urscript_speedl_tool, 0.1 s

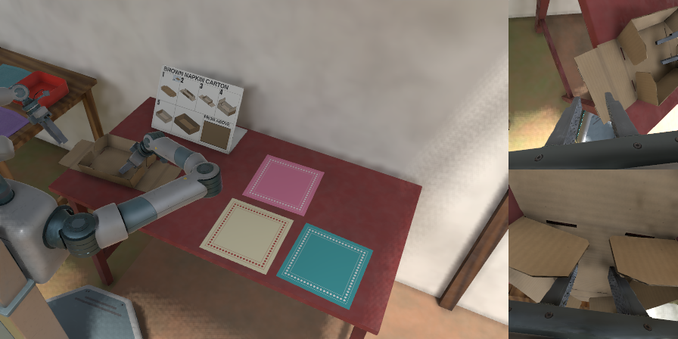R -522 1339 1363, -61 76 23, -35 0 -94, 56. L -824 1302 1479, 51 84 -19, 67 -53 -52, 44. Base. Camera 2158, 1 70 71, 100 -2 0

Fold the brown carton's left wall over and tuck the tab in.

speedl(in_tool([0.000, 0.000, 0.000, 0.00, 0.00, 0.00]), a=5) # right
rq_move(142) # right
speedl(in_tool([-0.014, -0.115, 0.066, -0.08, 0.00, -0.61]), a=5) # left
rq_move(167) # left
set_base([0.000, 0.000, 0.00])
